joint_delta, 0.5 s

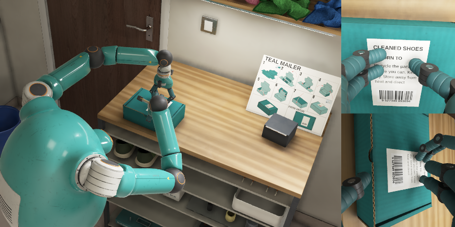R joints 63 17 -34 105 46 -80 36, 496 114 1010, 39 63 -67, 68 30 67, 66, tips 0 -43 146, 12 40 147, -12 40 147. L joints 96 44 -74 65 -88 90 -26, 591 166 975, 3 2 -100, 37 -93 0, 28, tips 0 22 144, 12 -22 145, -12 -25 145. Torso joints 474. Base. Camera -451 -1083 2261, 51 58 -64, 78 -62 6

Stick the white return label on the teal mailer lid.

R464618606635619419492524t500489500i500513500m500513500 L499528504591506508565507t500505501i500497501m500500501 B500500500
